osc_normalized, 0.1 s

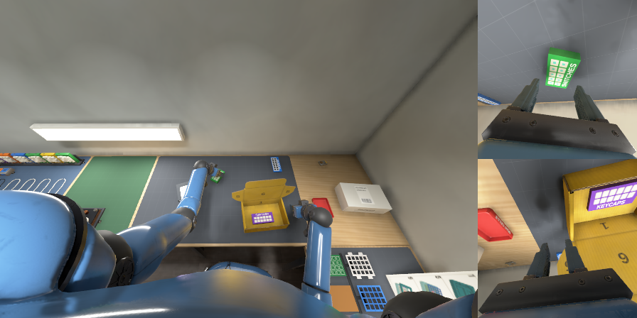R 464 -223 138, 51 14 -85, -27 96 0, 32. L 656 247 58, 47 -16 -87, 33 94 0, 69. Base. Camera 104 12 925, 62 10 -78, 16 -99 0

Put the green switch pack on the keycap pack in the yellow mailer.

[0.000, 0.000, 0.000, 0.000, 0.000, 0.000, 0.32, 0.012, 0.001, -0.065, 0.000, 0.000, 0.000, -0.46, 0.000, 0.000, 0.000]
